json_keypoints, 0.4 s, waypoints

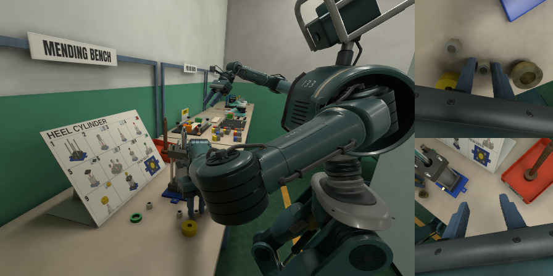R 468 -241 309, 45 45 -77, 71 -71 0, 49. L 398 159 19, 0 0 -100, -71 -70 -1, 27. Base. Camera 255 674 430, 22 -93 -30, -97 -24 5
{"right": {"points": [414.5, -294.8, 401.4, 443.6, -216.3, 308.8, 492.6, -265.1, 308.6]}, "left": {"points": [397.5, 158.5, 138.8, 381.1, 142.6, 18.6, 414.6, 175.6, 18.9]}, "base": [0.0, 0.0, 0.000]}

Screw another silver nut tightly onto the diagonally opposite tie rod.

{"right": {"points": [413.9, -295.0, 401.7, 443.7, -216.4, 309.4, 492.7, -265.3, 309.5]}, "left": {"points": [398.3, 158.4, 134.8, 390.6, 152.1, 14.8, 405.0, 166.0, 14.8]}, "base": [-0.5, 0.2, 0.000]}
